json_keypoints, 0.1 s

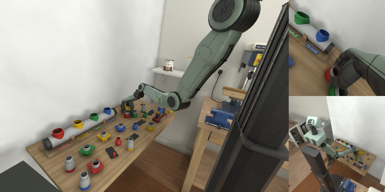R 605 -270 50, 0 -1 -100, 100 -10 0, 39, tips 20 27 149, 30 86 150, 8 84 150, -14 49 79. Base. Camera 120 588 610, 35 -85 -38, -90 -41 10
{"arm": {"points": [605.3, -269.0, 170.2, 575.8, -266.8, 50.2, 634.4, -272.6, 50.1], "thumb": [19.9, 27.2, 148.9], "index": [30.5, 86.1, 149.7], "middle": [8.1, 84.5, 149.9], "ring": [-13.7, 48.6, 79.4]}, "base": [0.0, 0.0, 0.000]}

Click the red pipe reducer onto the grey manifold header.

{"arm": {"points": [605.1, -268.9, 170.0, 577.5, -266.9, 50.0, 632.2, -272.3, 49.9], "thumb": [18.9, 27.2, 148.9], "index": [30.5, 82.1, 149.7], "middle": [8.1, 82.5, 149.9], "ring": [-13.7, 48.5, 79.3]}}
